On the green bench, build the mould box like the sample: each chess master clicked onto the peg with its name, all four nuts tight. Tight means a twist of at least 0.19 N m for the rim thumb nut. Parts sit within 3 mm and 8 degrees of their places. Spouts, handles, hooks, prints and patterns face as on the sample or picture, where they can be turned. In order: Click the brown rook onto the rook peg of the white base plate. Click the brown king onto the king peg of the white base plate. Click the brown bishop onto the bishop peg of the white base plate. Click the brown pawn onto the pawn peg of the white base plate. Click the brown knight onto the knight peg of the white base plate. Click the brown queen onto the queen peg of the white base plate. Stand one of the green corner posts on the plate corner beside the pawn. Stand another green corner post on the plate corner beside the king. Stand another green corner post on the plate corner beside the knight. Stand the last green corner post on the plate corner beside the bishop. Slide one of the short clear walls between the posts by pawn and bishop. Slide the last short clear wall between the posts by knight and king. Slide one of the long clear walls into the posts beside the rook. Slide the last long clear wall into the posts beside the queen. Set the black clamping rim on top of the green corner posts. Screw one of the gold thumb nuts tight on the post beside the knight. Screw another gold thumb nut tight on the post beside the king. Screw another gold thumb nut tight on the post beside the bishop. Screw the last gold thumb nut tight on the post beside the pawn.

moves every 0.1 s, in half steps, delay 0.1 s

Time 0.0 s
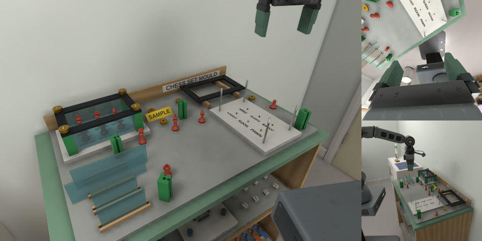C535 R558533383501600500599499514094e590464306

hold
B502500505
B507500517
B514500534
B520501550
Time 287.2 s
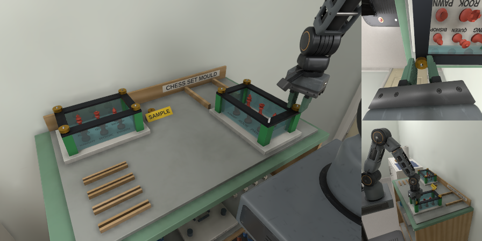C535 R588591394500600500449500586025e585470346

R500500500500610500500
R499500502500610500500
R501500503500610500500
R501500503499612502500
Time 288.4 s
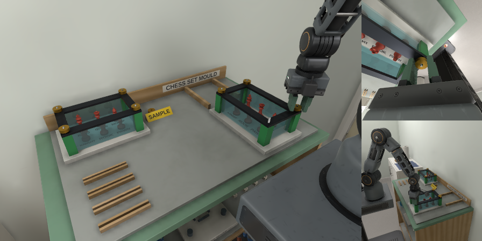C535 R588591393499600499592500461025e585470346

R505500508501610498500
R506500506501610498500
R506500506501610498500
R507500504501610498500
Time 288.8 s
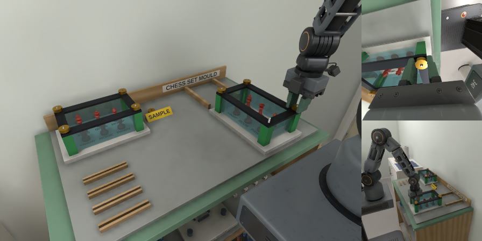C535 R587591394499600499533500405025e585471346

R507500504501612498500
R508500502500612500500
R508500502500610500500
R508502502498610499500
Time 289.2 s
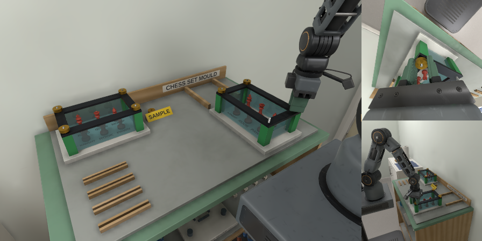C535 R587591394499600500451500413025e585471346

R507502500498610499500
R507500500498610499500
R507500500498604499500
R504500500500566500500
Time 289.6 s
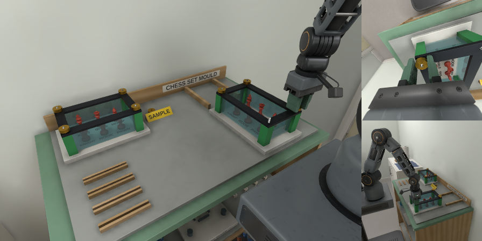C535 R588591394499600499403499474027e585471346

R503500502501526498500
hold
hold
R505502503500500500510
R505502503500500500507
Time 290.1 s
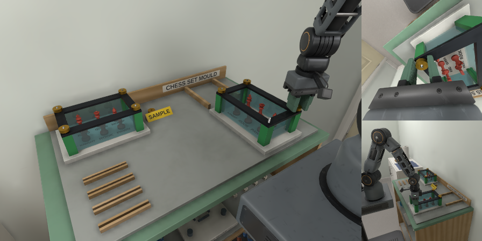C535 R588591394500600500401499485027e585471346

hold
hold
R500500500501492498500
R497498501501454498500
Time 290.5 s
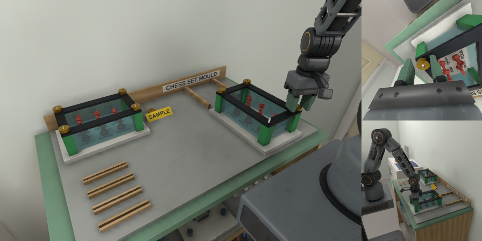C535 R589591394500600500401500484035e585471347

R499500502500412500500
R502500501500394500500
R501500498500390500500
R500500500500390500500
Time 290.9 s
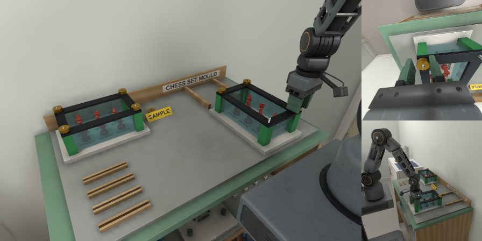C535 R589591394500600500430500428034e585471347

R500500500500390500500
R500500500500390500500
R500500500500390500500
R500500500500390500500
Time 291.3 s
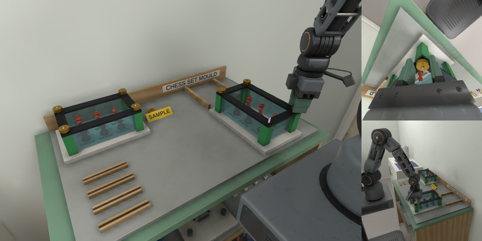C535 R589591394500600500507500400034e585471347

R500500500501390498500
R500500500501388498500
R500500500500388500500
R500500500500390500500
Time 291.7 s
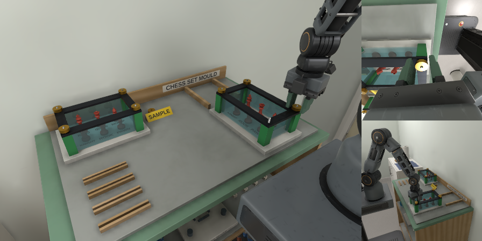C535 R588591394500600500579500439034e585471347

R500500500500390500500
R500500500500390500500
R500500500500390500500
R500500500500390500500
